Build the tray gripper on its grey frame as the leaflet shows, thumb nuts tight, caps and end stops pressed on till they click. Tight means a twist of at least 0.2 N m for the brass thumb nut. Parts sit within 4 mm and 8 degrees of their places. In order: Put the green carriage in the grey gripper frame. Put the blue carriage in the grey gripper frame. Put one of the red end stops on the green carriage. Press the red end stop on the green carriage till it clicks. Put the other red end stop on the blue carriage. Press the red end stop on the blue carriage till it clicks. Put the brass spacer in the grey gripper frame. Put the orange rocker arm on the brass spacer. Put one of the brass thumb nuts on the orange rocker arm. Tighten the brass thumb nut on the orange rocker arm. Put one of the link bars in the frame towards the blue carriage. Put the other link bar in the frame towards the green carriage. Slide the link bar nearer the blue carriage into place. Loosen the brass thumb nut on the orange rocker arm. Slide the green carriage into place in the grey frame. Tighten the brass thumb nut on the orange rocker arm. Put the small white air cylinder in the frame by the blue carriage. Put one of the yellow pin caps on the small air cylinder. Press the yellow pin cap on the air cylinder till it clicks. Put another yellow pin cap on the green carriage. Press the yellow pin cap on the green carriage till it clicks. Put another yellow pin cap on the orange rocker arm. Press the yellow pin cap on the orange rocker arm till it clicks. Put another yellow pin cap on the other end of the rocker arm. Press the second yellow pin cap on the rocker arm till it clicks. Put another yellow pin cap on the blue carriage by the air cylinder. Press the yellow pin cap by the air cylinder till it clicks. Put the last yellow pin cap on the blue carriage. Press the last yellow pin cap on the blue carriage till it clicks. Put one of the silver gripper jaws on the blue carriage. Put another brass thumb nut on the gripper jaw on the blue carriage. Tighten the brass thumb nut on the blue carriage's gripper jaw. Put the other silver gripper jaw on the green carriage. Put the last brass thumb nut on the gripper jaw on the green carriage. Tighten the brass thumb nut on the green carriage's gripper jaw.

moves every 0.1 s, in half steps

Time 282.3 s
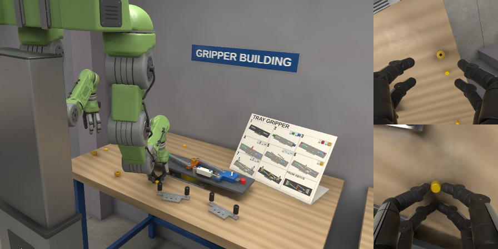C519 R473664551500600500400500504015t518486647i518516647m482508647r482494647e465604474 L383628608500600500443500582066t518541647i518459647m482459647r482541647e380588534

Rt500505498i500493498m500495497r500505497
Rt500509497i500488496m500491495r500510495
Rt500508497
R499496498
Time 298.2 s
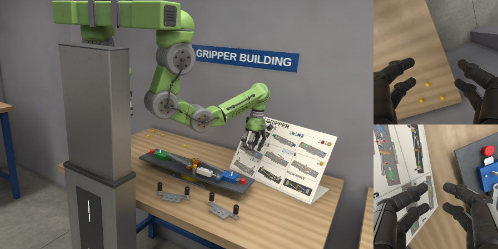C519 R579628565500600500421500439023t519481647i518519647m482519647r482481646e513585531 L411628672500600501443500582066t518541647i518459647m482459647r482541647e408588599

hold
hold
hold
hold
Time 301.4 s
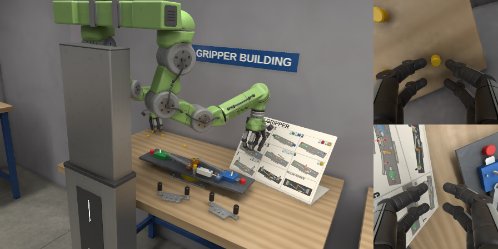C519 R579628566500600500421500439023t519481647i518519647m482519647r482481646e513585531 L453663711506599510453494588027t518521647i518478647m482478647r482521647e426580634

hold
hold
Lt500497500i500502500m500503500r500497500
Lt500495500i500505500m500505500r500495500
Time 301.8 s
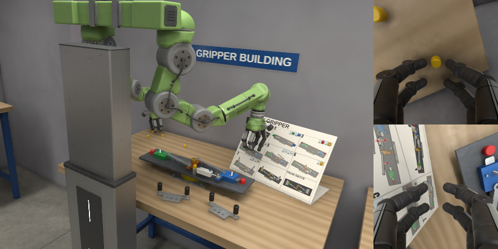C519 R579628566500600500421500439023t519481647i518519647m482519647r482481646e513585531 L453664711506599510453494588026t518521647i518479646m482478647r482521647e426580634

Lt500495500m500505500r500495500
L497500499t500495500i500504500m500505500r500495500
Lt500495500i500504500m500505500r500495500
Lt500495500i500504500m500505500r500495500
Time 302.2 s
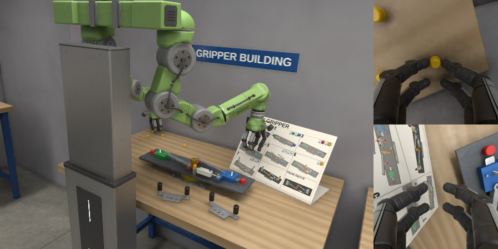C519 R579628566500600500421500439023t519481647i518519647m482519647r482481646e513585531 L453664711506599510453494588015t518514647i518483646m482484647r482515647e426580634

Lt500495500i500504500m500505500r500495500
Lt501500500i500499500m500505500r500495500
Lm500506500r500495500
Lt500501499m500506500r500495500
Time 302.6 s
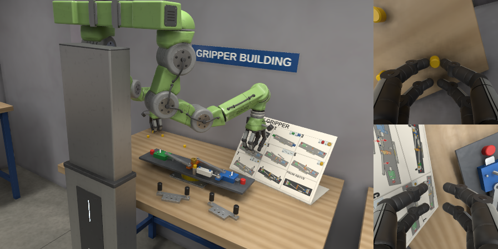C519 R579628566500600500421500439023t519481647i518519647m482519647r482481646e513585531 L453664711506599510453494588014t519513647i518483646m482490647r482509647e426580634

Lm500506500r500495500
Lt500495499i500504499m500504498r500496498
Lt500492497i500509497m500508495r500492495
Lt500489496i500514495m500512493r500488493
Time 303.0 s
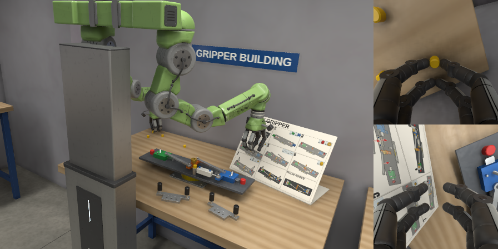C519 R579628566500600500421500439023t519481647i518519647m482519647r482481646e513585531 L453664711506599510453494588012t519512646i518483646m482494646r482506646e426580634

hold
Lt500492497
hold
hold
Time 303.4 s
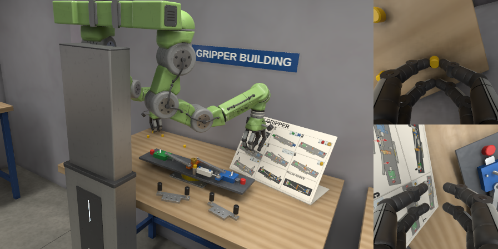C519 R579628566500600500421500439023t519481647i518519647m482519647r482481646e513585531 L453664711506599510453494588011t518511646i518484646m482494646r482506645e426580634

L498498496
L493496488
L487494479
L483494475
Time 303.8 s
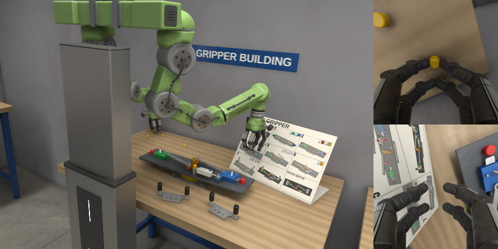C519 R579628566500600500421500439023t519481647i518519647m482519647r482481646e513585531 L452663710506599510453494588011t519511646i518484646m482494646r482506645e425584631

L482496473
L481498471
L484500472
L487502479
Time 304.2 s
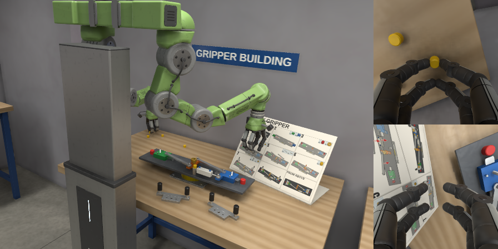C519 R579628566500600500421500439023t519481647i518519647m482519647r482481646e513585531 L448663704506599510453494588011t519511646i518484646m482494646r482506645e422590624

L490506487
hold
L498500496
hold
hold
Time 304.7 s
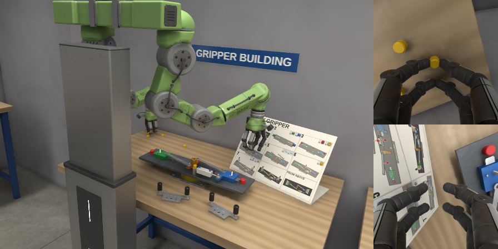C519 R579628566500600500421500439023t519481647i518519647m482519647r482481646e513585531 L447664702506599510453494588011t519511646i518484646m482494646r482506645e422591622

Lt500496498i500506498m500505497r500494497
Lt500499500i500501500m500501500r500499500
Lt500501500i500499500m500499500r500501500
Lt500501500i500498500m500499500r500502500
Lt500502500i500498500m500498500r500502500
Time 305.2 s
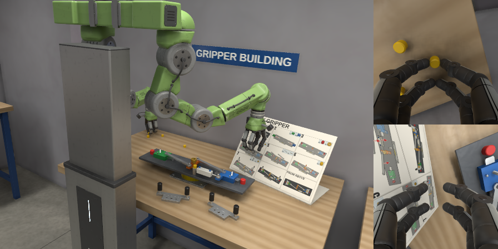C519 R579628566500600500421500439023t519481647i518519647m482519647r482481646e513585531 L447664702506599510453494588014t519513647i518483646m482493646r482507646e422591623

Lt500503500i500497500m500497500r500503500
Lt500508499i500490500m500487500r500512500
Lt500507500i500487501r500512501
Li500487501r500510501
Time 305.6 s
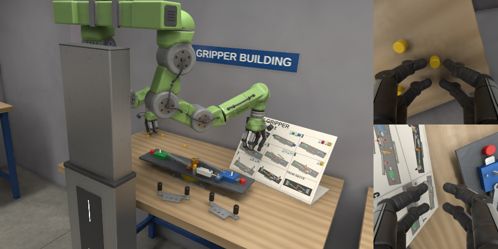C519 R579628566500600500421500439023t519481647i518519647m482519647r482481646e513585531 L447664702506599510453494588027t519520646i518477646m482484646r482516646e422591623

Li500489501m500495500
Lr500503500
Lm500499501
hold
hold
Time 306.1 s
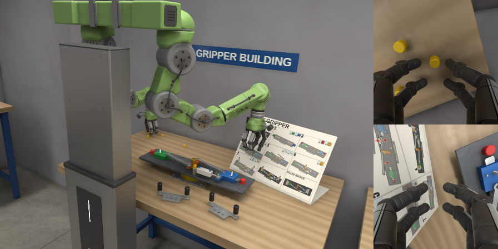C519 R579628566500600500421500439023t519481647i518519647m482519647r482481646e513585531 L447664702506599510453494588036t519521647i518469646m482479647r482522647e422591623

L498486496i500497502
L499472498i500498502
L500468500495500504500i500504501
L500474500488500507500i500508499
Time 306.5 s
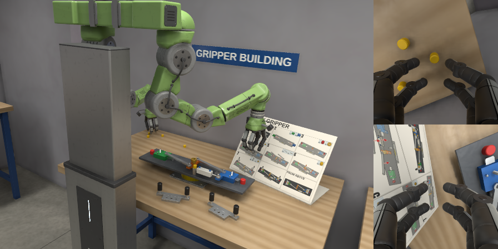C519 R579628566500600500421500439023t519481647i518519647m482519647r482481646e513585531 L447659702505599509453495588038t519521647i518468648m482479647r482522647e422590623

L501478502486500508500i500508499
L501482502488500507500i500507499
Li500505500
hold
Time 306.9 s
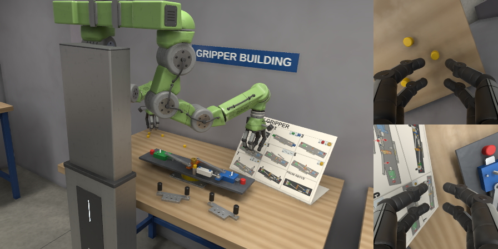C519 R579628566500600500421500439023t519481647i518519647m482519647r482481646e513585531 L448656703501600501454500589029t519521647i518476647m482479647r482522647e424585629

L498496496i500502500
hold
L498500496t500501500m500499500
L498520496498500501500
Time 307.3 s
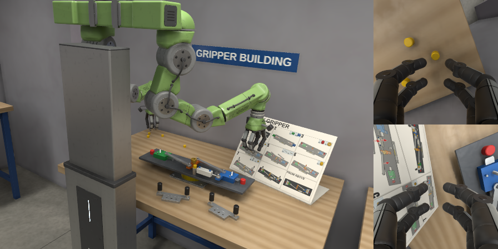C519 R579628566500600500421500439023t519481647i518519647m482519647r482481646e513585531 L447656702500600501454500589028t519522647i518478647m482479647r482522647e424585628

L498538496
L498536496
L498524496
L498510496
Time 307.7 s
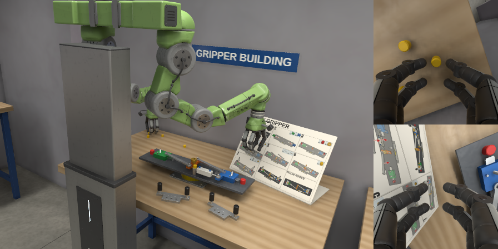C519 R579628566500600500421500439023t519481647i518519647m482519647r482481646e513585531 L447663702500600500454500589029t519522647i518478647m482478647r482522647e425584630

L498502496
hold
hold
Lt500497500i500503500m500504500r500497500
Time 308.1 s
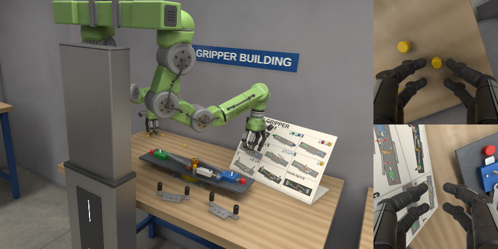C519 R579628566500600500421500439023t519481647i518519647m482519647r482481646e513585531 L447664702500600500454500589028t519522647i518478647m482478647r482522647e425585630

Lt500494500i500505500m500506500r500495500
Li500505500
Lt500494500i500505500m500506500r500495500
Lt500494500i500505500m500506500r500495500
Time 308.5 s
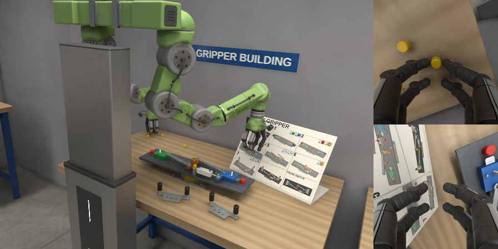C519 R579628566500600500421500439023t519481647i518519647m482519647r482481646e513585531 L447664702500600500454500589016t519515647i518484647m482485647r482516647e425585630

Lt500494500i500505500m500506500r500495500
Lt500497500i500502500m500506500r500495500
Lt500500499i500501499m500506499r500495500
Lm500506499r500495500
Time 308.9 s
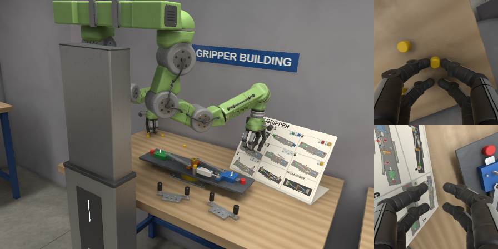C519 R579628566500600500421500439023t519481647i518519647m482519647r482481646e513585531 L447664702500600500454500589014t519514647i518484647m482491647r482511647e425585630

Lm500505500r500495500
Lr500495500
Lt500497499i500503499m500502499r500497499
Lt500494498i500509497m500507496r500493496
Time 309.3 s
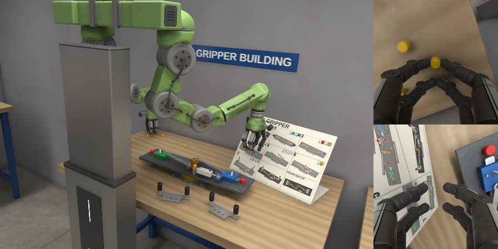C519 R579628566500600500421500439023t519481647i518519647m482519647r482481646e513585531 L447664702500600500454500589013t519514646i518484647m482494647r482507647e425585630

Lt500492497i500511496m500509495r500491495
L497496499
L497484499m500509496r500491496
L499466498
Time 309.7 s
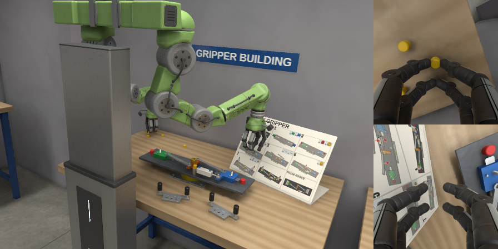C519 R579628566500600500421500439023t519481647i518519647m482519647r482481646e513585531 L447662702500600500454500589011t519513646i518486646m482495646r482507646e424585630

L500442494500496500500
L502420488500490500500
L508410468500482500500
L514414446498478501500
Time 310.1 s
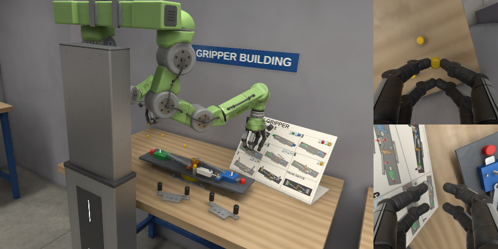C519 R579628566500600500421500439023t519481647i518519647m482519647r482481646e513585531 L448645698500600501445499584011t519513646i518486646m482495646r482507646e424586625

L522434423498474501500
L526454408498474501500
L528476397498474501500
L529488394498474501500
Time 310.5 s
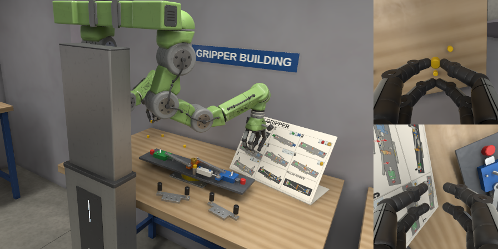C519 R579628566500600500421500439023t519481647i518519647m482519647r482481646e513585531 L454636678500600502430499572011t519513646i518486646m482495646r482507646e423592611

L531496394496472500500
L529500394496474500500
L529502394496474500500
L531502394498474501500
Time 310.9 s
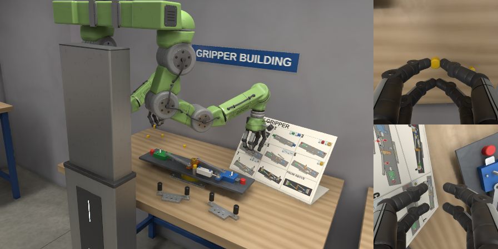C519 R579628566500600500421500439023t519481647i518519647m482519647r482481646e513585531 L461636656500600501418500557011t519513646i518486646m482495646r482507646e421597595

Re501502502 L531502394498474501500e481504439
L528502392497474499500
L528500392497472499500
L528502392497474499500
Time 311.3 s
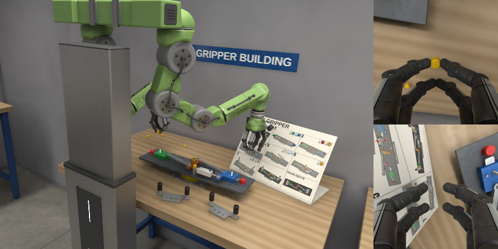C519 R579628566500600500421500439023t519481647i518519647m482519647r482481646e513585531 L467636633500600501408500539011t519513646i518486646m482495646r482507646e416599582

L528502392497474499500
L529502394497474499500
L529502394498474501500
L529502394498474501500
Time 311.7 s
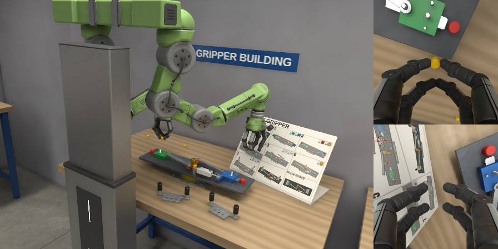C519 R579628566500600500421500439023t519481647i518519647m482519647r482481646e513585532 L474636611500600502402499521011t519513646i518486646m482495646r482507646e411601575

L528502397497474499500
L525500405497476499500
L518500425496482500500
L512500447497486499500
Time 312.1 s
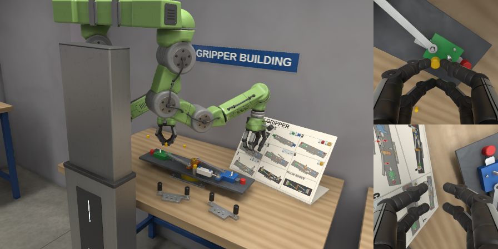C519 R579628566500600500421500439023t519481647i518519647m482519647r482481646e513585532 L479636593500600501400499506011t519513646i518486646m482495646r482507646e410602574

L505502472
hold
hold
hold
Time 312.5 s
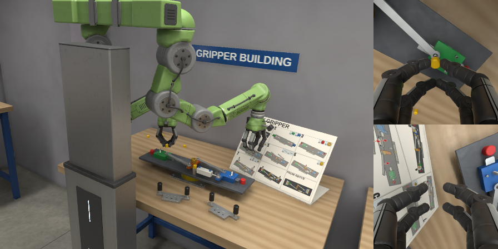C519 R579628566500600500421500439023t519481647i518519647m482519647r482481646e513585532 L480636591500600501400500504011t519513646i518486646m482495646r482507646e410602573

L497498499
hold
L497506499
L497520499e496506500
L497526499e493504499
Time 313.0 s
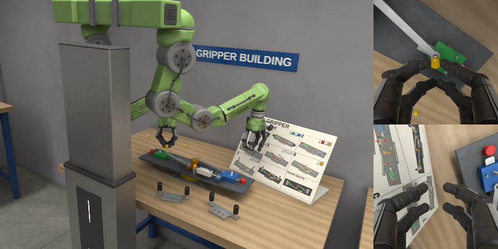C519 R579628566500600500421500439023t519481647i518519647m482519647r482481646e513585532 L480638591500600500400500504011t519513646i518486646m482495646r482507646e409603573

L497522499e493502499
L496518500
L496516500
L497510499
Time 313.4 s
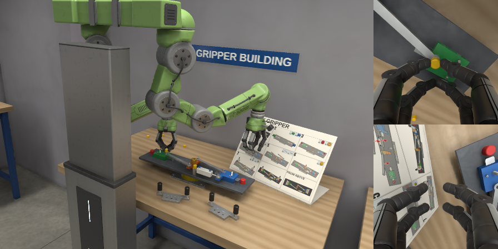C519 R579628566500600500421500439023t519481647i518519647m482519647r482481646e513585532 L480643591500600500400500504011t519513646i518486646m482495646r482507646e408604573

hold
hold
hold
hold
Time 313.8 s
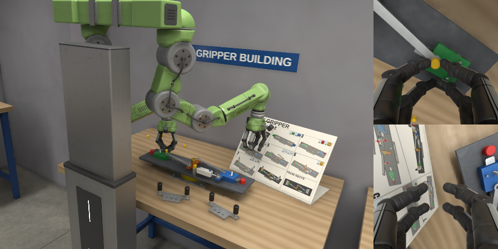C519 R579628566500600500421500439023t519481647i518519647m482519647r482481646e513585532 L480643591500600500400500504011t519513646i518486646m482495646r482507646e408604573

hold
L496500500
L494500500
hold
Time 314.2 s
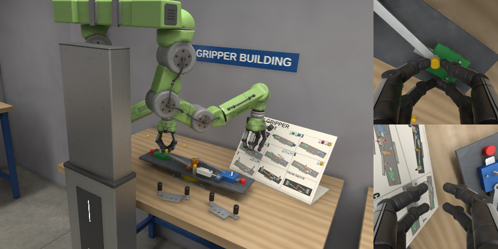C519 R579628566500600500421500439023t519481647i518519647m482519647r482481646e513585532 L479643591500600500400500504011t519512646i518485646m482495646r482507646e408604573

hold
Lt500495498i500508497m500507497r500493497
Lt500498499i500503499m500502499r500498499
Lt500501500i500499500m500499500r500501500
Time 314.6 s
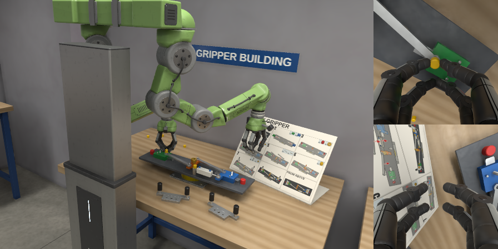C519 R579628566500600500421500439023t519481647i518519647m482519647r482481646e513585531 L479643591500600500400500504012t519512646i518485646m482495646r482507646e408604573

Lt500502500i500499500m500499500r500501500
Lt500502500i500499500m500498500r500502500
Lt500503500i500498500m500498500r500502500
Lt500506500i500495500m500493500r500507500
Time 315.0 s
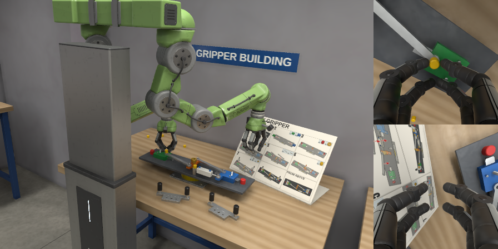C519 R579628566500600500421500439023t519481647i518519647m482519647r482481646e513585532 L479643591500600500400500504017t519515646i518482647m482493646r482509646e408604573

Lt500504500i500494500m500489500r500509500
Li500496500m500490500r500508500
Li500501500
L499498498i500503500r500503500
